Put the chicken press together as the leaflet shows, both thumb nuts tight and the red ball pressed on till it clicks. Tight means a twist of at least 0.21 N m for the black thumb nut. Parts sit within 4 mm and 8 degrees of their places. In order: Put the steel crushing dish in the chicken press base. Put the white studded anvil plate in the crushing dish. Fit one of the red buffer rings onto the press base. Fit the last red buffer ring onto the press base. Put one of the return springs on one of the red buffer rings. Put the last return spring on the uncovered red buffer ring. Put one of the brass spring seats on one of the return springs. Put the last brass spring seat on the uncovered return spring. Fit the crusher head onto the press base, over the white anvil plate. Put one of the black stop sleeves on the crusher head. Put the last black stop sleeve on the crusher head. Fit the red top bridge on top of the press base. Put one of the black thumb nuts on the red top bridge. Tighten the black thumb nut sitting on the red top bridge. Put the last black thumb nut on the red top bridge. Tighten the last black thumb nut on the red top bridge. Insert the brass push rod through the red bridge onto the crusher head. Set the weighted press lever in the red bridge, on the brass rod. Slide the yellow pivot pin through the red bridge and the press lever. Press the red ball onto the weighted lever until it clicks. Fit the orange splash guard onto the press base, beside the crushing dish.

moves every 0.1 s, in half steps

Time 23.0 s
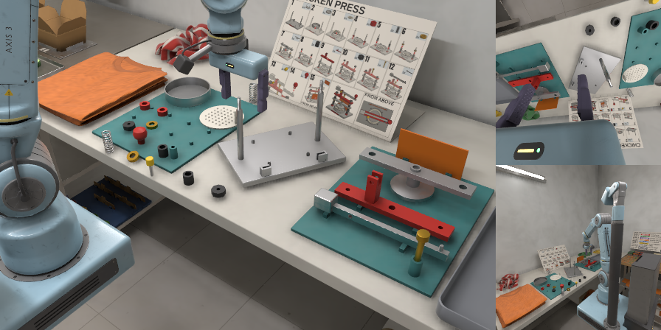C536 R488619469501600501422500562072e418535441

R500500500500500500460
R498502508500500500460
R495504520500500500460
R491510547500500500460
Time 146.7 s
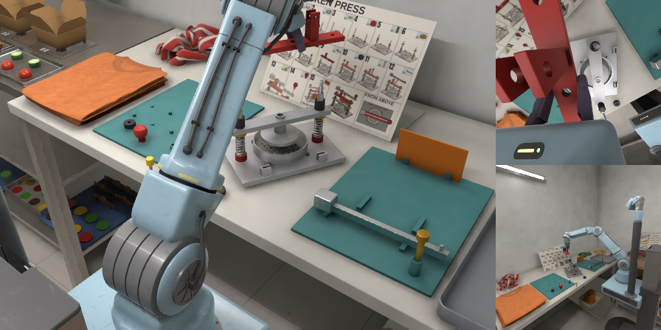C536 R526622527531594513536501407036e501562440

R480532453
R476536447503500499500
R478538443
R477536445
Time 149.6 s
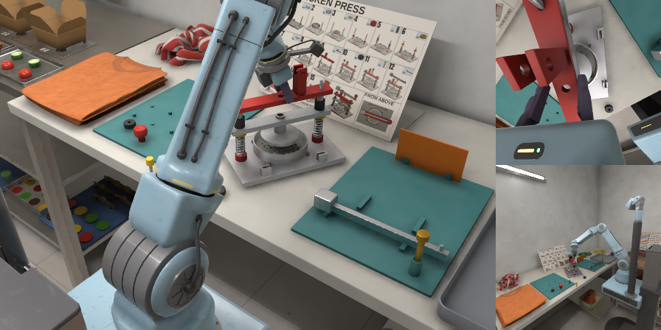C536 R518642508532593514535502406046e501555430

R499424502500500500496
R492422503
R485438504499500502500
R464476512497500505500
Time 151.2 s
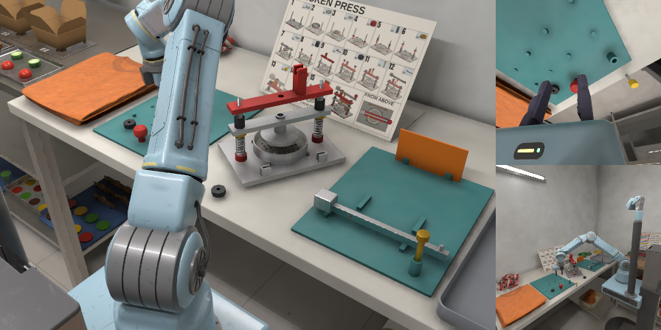C536 R444657530508600505540501408042e477574460

R385552533498496510500
R400554530496498509500
R415554526496498509500
R446544517
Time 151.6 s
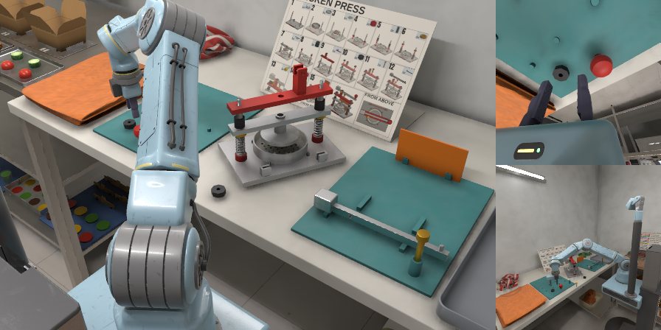C536 R425668536502600502541501409042e464589470

R472532509
R489516504
R499506502
hold
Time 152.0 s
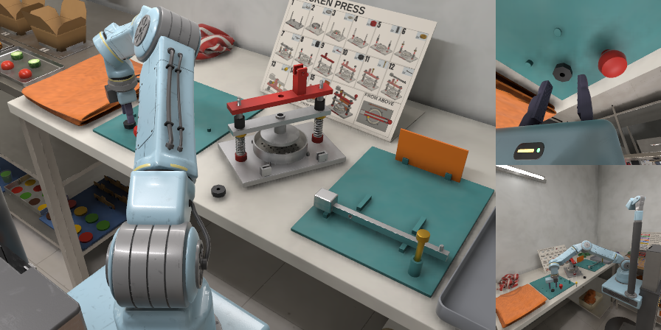C536 R421672537502600502541501409042e461593472

hold
R500498500499500502500
hold
hold
hold
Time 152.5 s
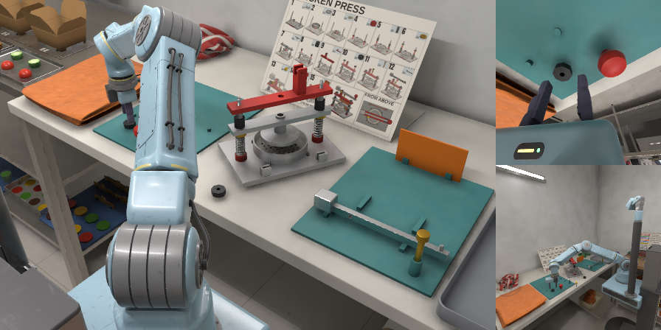C536 R421672537501600501541501409042e462593472

R499510506
R497518512501498503500
R496526509
R498528504
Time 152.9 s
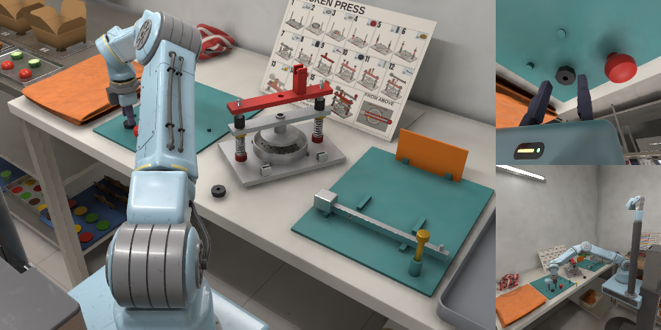C536 R421675539500600502542502409042e461596473

R497522505
R497514507
R497506505
hold
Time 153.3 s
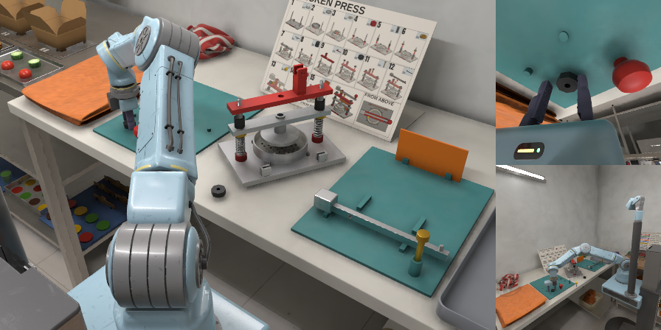C536 R420679540500600502542502409042e460599474

hold
R500500500500500500460
R500500500500500500460
R500500500500500500460
R500500500500500500465
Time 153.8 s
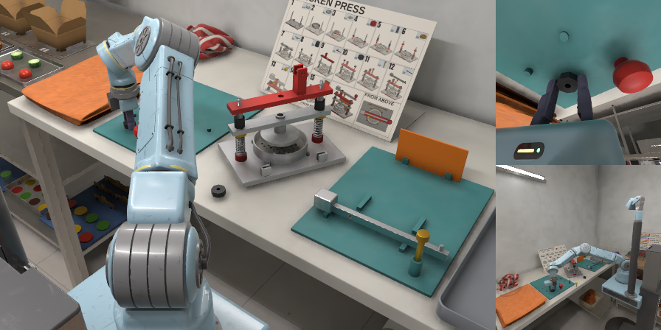C536 R420679540500600502542502409030e460599474

hold
hold
hold
hold
R500486500
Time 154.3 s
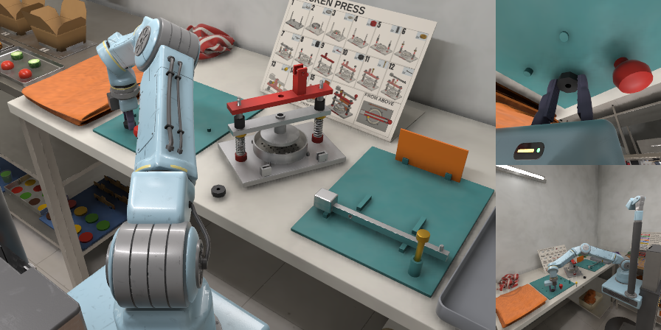C536 R420679540500600502542502409029e460599474

R501468498e507486494
R510448493
R525436485
R551432466
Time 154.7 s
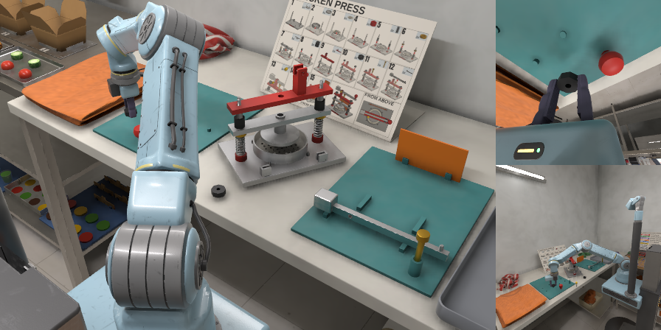C536 R424667537500600502542502409029e463592471

R577436450498498499500
R590442440
R594444436500498500500
R597444435500496500500
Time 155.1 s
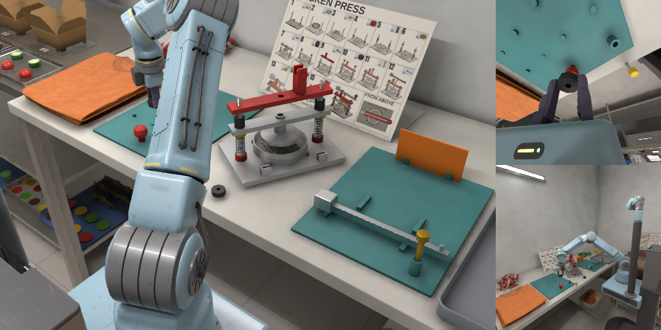C536 R444654524500600503544502410029e479574459

R597446435e572436430
R597446435497498501500
R596446437
R596448437500498500500
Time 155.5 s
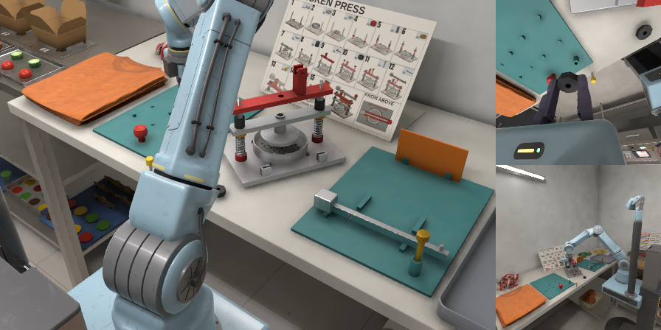C536 R462643512500600502545502411029e493561442

R593450438500496500500
R587454441
R577460448498498499500
R555476464
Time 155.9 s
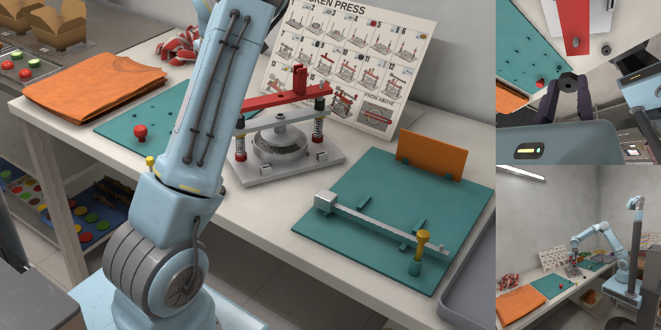C536 R483633498500600502547502412029e499551425

R537490478
R518498491
hold
R500500500
hold
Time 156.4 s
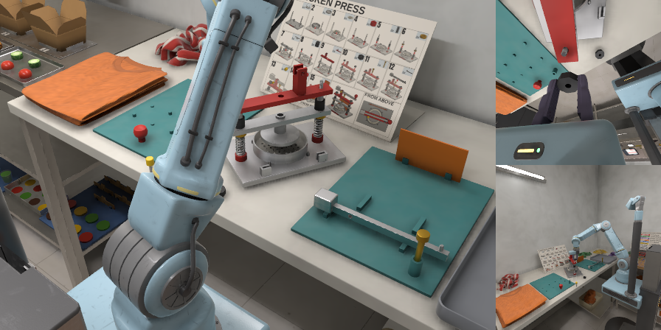C536 R486632496500600502547502412029e500550421

hold
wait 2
R516504508
R532508517
R534514518501500503500
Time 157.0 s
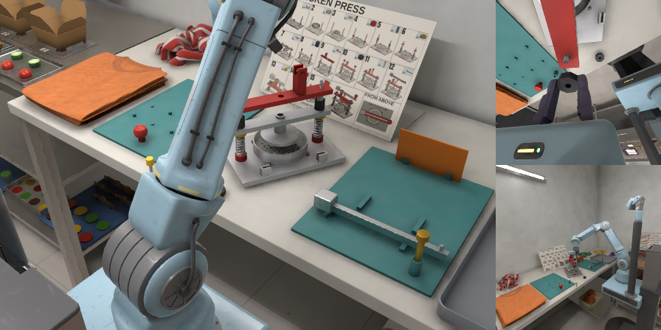C536 R488633497500600502547502412029e502551423

R525516514
R512516508
R503514504
R500514500
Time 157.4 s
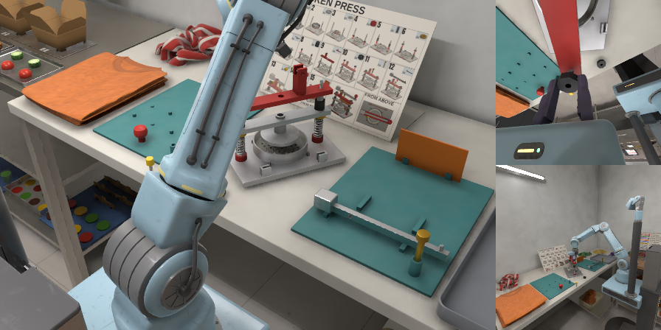C536 R493637500499600502547502412029e505553425

R500514500
R500512500
R500510500
hold
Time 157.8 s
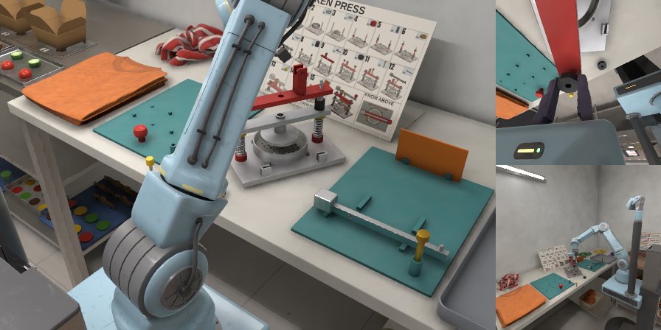C536 R493639500499600502547502412029e505554426

R500502500
hold
hold
R496502498500534500500
R493502497500570500500
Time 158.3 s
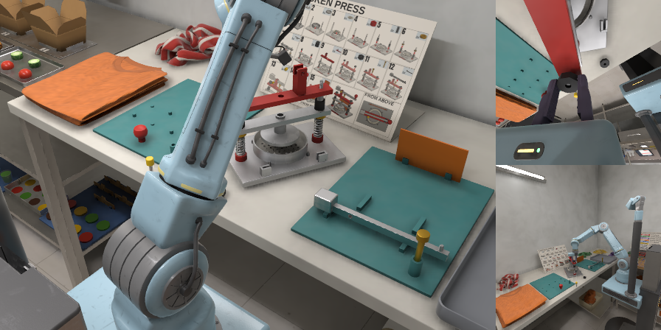C536 R492639500500600502531502405029e504554426

R490502498499590502500
R487502499499602502500
R488502503499606502500
R489502506499604502500
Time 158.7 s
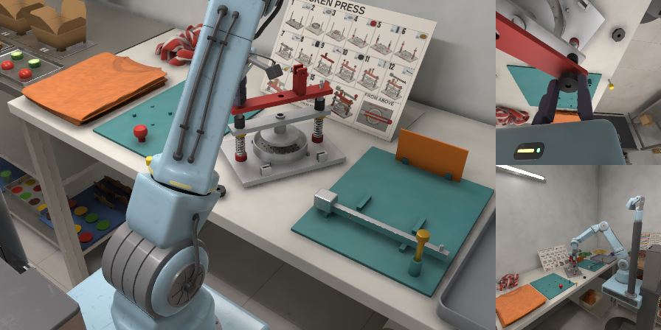C536 R489639500500600502457502410029e497551427

R489502508501606503500e476498509
R493502510501606503500
R495502511501606503500
R496502514499608502500
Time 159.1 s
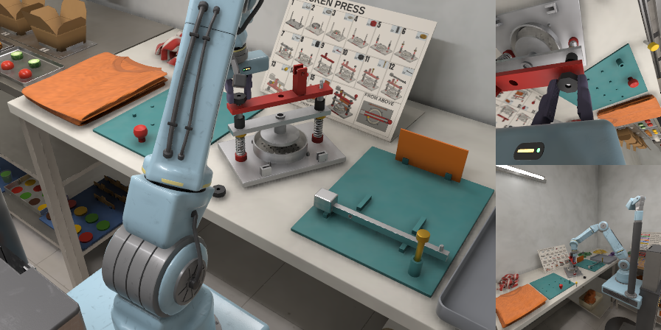C536 R487639502500600502405501470029e491550428

R500502513499608502500
R502502514501610503500
R507502514501612503500
R509502513500610504500
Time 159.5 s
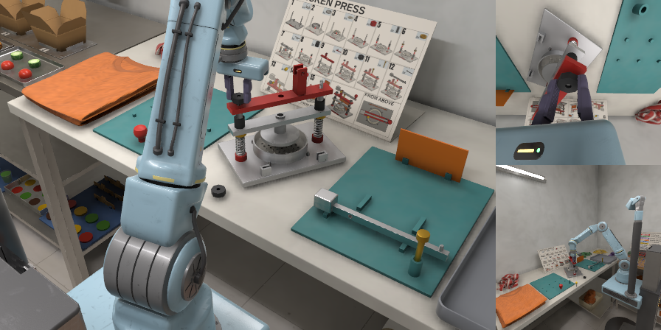C536 R487639505501600502409500542029e484550432

R513502510500610504500
R514502509501612503500
R517502506501616503500
R518502504501616503500
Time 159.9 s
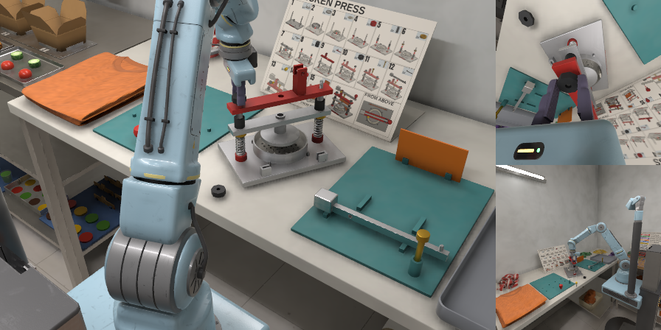C536 R490639507500600502483498599029e479551434

R518502500501616503500
R518502495501616503500
R517502492501616503500
R516502490499618502500e482498500
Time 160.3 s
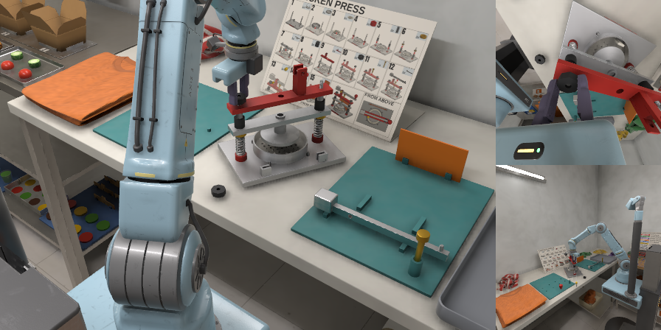C536 R493639506499600502566499575029e474551435

R512502488499614502500
R509502485499614502500
R507502486499610502500
R504502486499596502500
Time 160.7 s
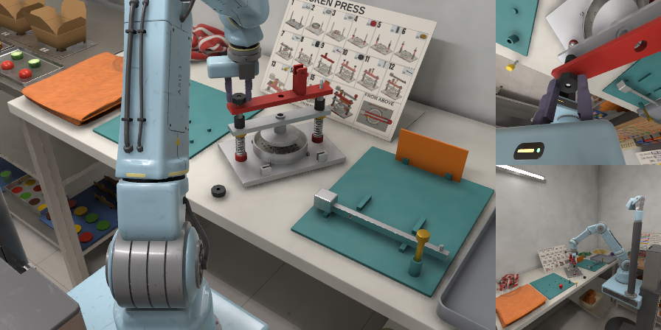C536 R494640504500600503599500510029e468550436

R501502487499582502500
R502502492499546502500
R502500496499516502500
hold
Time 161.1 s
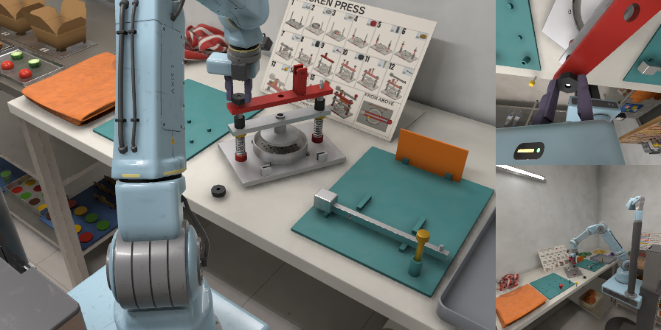C536 R494640502500600502596501471029e465550436

hold
R504500497500500500514
R504500497500500500512
hold
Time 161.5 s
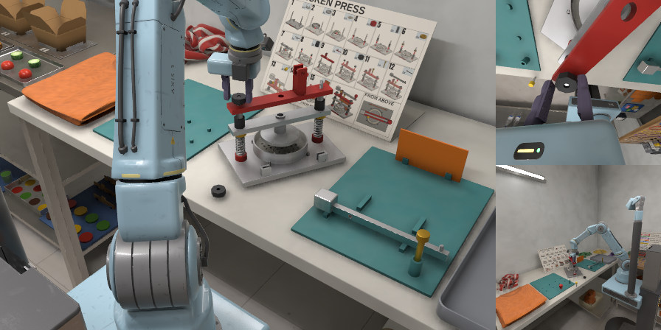C536 R495640502500600503596501471041e465550435

hold
R501502503500480500500
R507500508500448500500
R507500512500418500500
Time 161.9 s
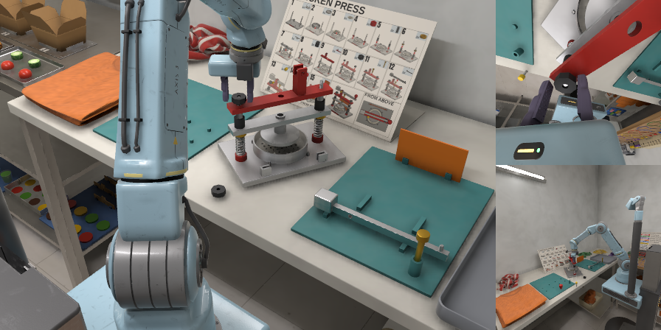C536 R496640503500600502600501497041e467550436

R503500517500396500500
R496500518501386498500
R490500517501384498500
R485500513499382497500
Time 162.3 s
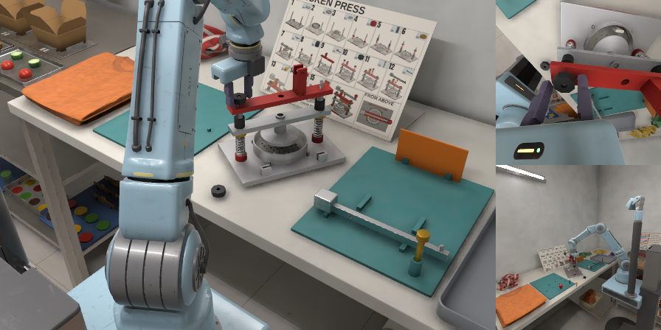C536 R495640506499600503575499566041e473551436

R484502510499384497500
R483500508501386498500
R480500504501384498500
R480500500501384498500e528500491
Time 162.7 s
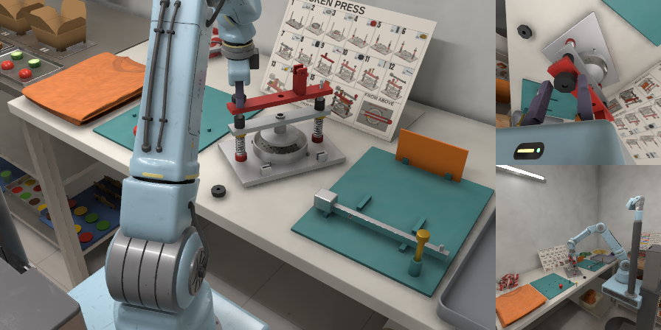C536 R490640508500600503485497599041e478551435

R480500495499384497500
R485500491499384497500
R484500486500384500500
R490500484500386500500
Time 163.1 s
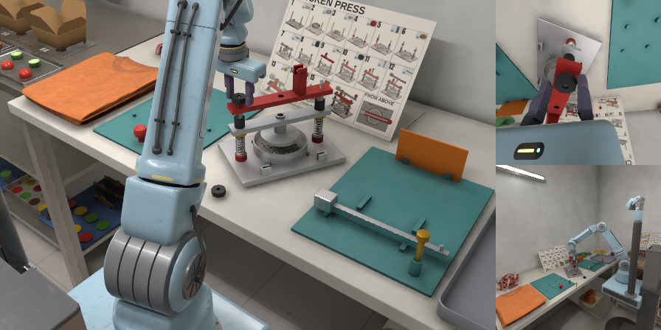C536 R487640506499600502414498551041e483551433

R492500483501388498500
R495500482501388498500
R500500480501388498500
R504500482501392498500
